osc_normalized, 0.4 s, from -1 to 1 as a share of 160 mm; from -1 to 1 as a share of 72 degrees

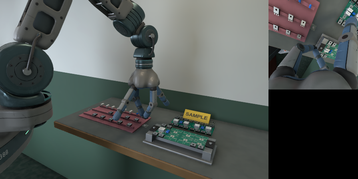R 534 201 84, 4 -6 -100, 58 -81 7, 1, tips 0 -10 158, 119 0 143, 0 11 158, -119 0 143. Base. Camera 455 -417 341, 6 96 -27, 100 -6 3

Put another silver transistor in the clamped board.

[0.349, -0.361, -0.001, 0.002, 0.001, -0.521, 1.00, 0.000, 0.000, 0.000, 0.000, 0.000, 0.000, 0.000, 0.000, 0.000, 0.000, 0.000, 0.000, 0.000, 0.000, 0.000]
